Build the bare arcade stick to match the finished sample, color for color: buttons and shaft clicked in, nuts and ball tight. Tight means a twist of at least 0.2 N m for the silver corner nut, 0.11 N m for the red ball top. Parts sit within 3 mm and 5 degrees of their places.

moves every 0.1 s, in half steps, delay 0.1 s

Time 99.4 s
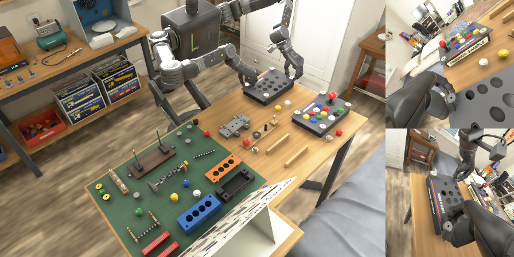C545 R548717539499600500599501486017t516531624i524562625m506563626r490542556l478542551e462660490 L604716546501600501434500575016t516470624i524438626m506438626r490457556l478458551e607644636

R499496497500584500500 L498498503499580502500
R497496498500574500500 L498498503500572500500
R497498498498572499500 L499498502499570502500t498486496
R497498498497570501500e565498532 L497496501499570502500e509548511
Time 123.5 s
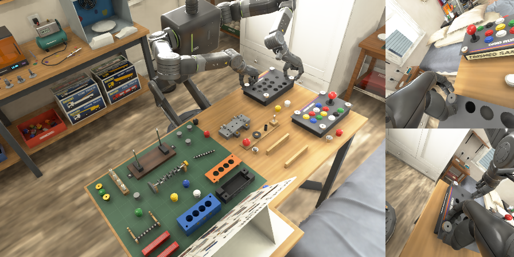C545 R548717539499600500583501555029t515525624i524569625m506569625r490541566l479539560e460651491 L604717546500600500401500510028t515475625i524432626m506432625r490460566l479461560e607652623

R498498499500410500500 L499498502501412498500e475500426
R497498501500398500500 L499500502500400500500e464476418
R499496502501390498500 L499498502500392500500e454458418
R498500503498386499500 L499496502500388500500e453468423
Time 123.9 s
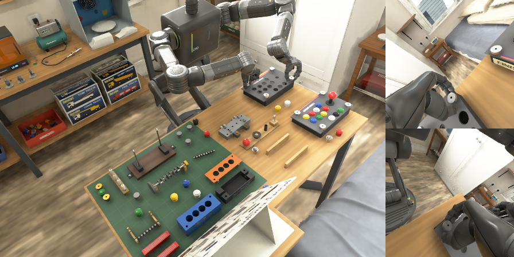C545 R548717539499600500534501594029t515525624i524569625m506569625r490541566l479539560e467667491 L604717546499600500414499449028t515475625i524432626m506432625r490460566l479461560e602650609

R499498502498386499500 L499494502500386500500e459484436
R499498502500400500500 L499496502500402500500e471500454
R501498503499438502500 L497496501500440500500
R499498502497478501500
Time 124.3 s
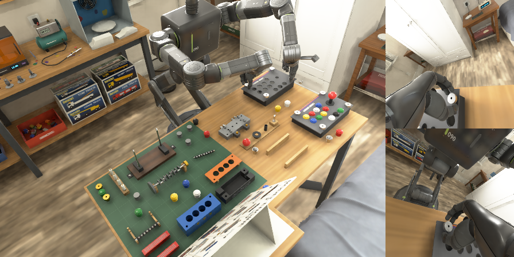C545 R548717539500600501463499593029t515525624i524569625m506569625r490541566l479539560e485670499 L605717546500600500469500405028t515475625i524432626m506432625r490460566l479461560e594646596

hold
L497498501
R498498499 Lt500498500i500502500m500501500
Rt500504500i500496500m500496500 Lt500494500i500506500m500505500
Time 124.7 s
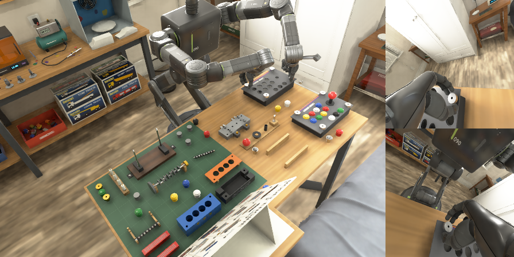C545 R547717539500600500459500591029t515525624i524569625m506569625r490541566l479539560e487669501 L604717546499600500473500404028t515475625i524432626m506432625r490460566l479461560e594646595

Li500506500
Rt500504500i500496500m500496500 Lt500495500i500506500m500505500
Rt500504500i500495500m500496500 Lt501500500i500507500m500505500
Rm500501500 Li500502499m500505500
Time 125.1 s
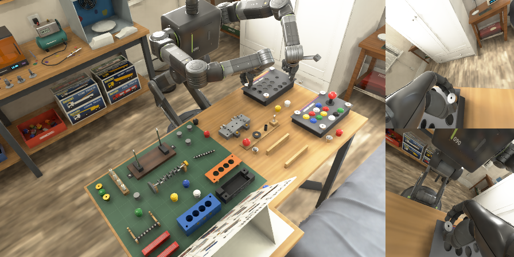C545 R548717539500600500459500591021t515529624i524565625m506565625r490541566l479539560e487669501 L604717546499600500473500404020t515472625i524437626m506437625r490460566l479461560e594647595

Rt500501500i500499500m500499500 Lt501492498i499504498m500502499
Rt500507498i499497499m500497499r500500499l500500499 Lt501484496i499506498m500503498r500500498l500500498
R497498501500502500500t501511497i499496498m500495498r500500497l500500497 Lt502478493i498509497m499506496r500500497
R497498501500532500500t501509497i499495498l501500497e476496486 L497496501500530500500t502480494r500500497l501500497
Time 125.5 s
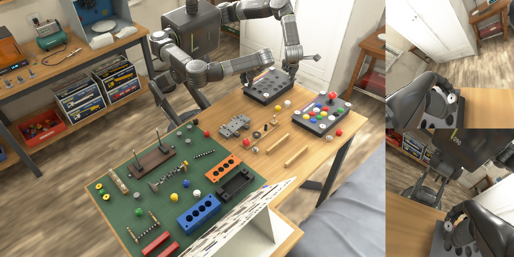C545 R548717539500600499459500591019t515530624i524563626m506564625r490541565l479539559e487669501 L604717546499600500473500404017t515471625i524438626m506438625r490460565l479460558e594647595

R499498502500574500500t501510497i499495498m500495498r500500497 L499496502500574500500i498510497m500508497r500500497
R497498501498602499500r500500497l501501498e416494456 L498496503500604500500r500500497l501500498e513466538
R497498501498612499500t501511497i499493498m500494498l500500498 L498496503501612498500r500500497l500500498
R500498500501612498500t501513496i499493498m500493498r500500497l500500498e412476465 L499498502500610500500
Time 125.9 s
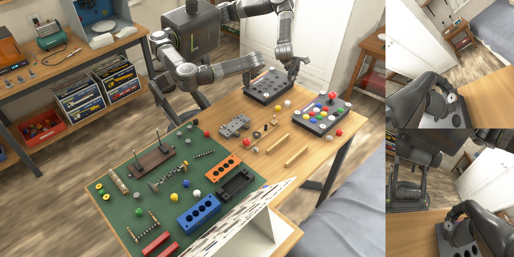C545 R547717539499600499510501599018t515531624i524563625m506564625r490541561l479540556e477669495 L604717546499600500428500431017t515470624i524438626m507438625r490460561l479460556e595642600

R500498500501610498500t501514496i499492498l500500498 L499498502500608500500t500481494i498511496m499507497r500499497l500500498e525478570
R500496500501598498500r500501497l500501498e440436486 L497496501500598500500
R500496500501586498500m499493497l500501498 L497498501500586500500r500499498l500499498
R500498500501576498500r500501498l500501498 L497498501499576502500e530518573
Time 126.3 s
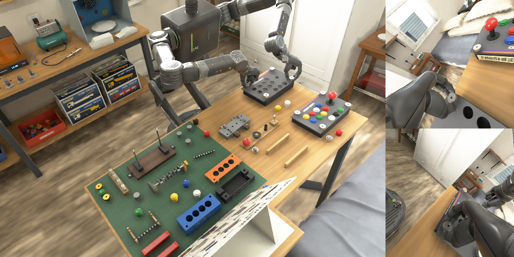C545 R547717539499600500574501567017t515531624i524563625m507564625r490541558l479540553e462660490 L604717546500600501400500496016t515470624i524438626m506438625r490459558l479460553e600638613

R500498500500574500500t501509497i498495498m499496498r500501498 L499496502499572502500t501482495r499499498l500499498
R500498500500572500500t501511496m500496498l500501499e501484503 L498498503498570499500
R498498499499570502500t501513496i498494498m500495498r499501499e505526496 L499496502498570499500
R498498499500576500500t501515495i499493498m500494498r499501499 L497498501500574500500r500498499l500499499
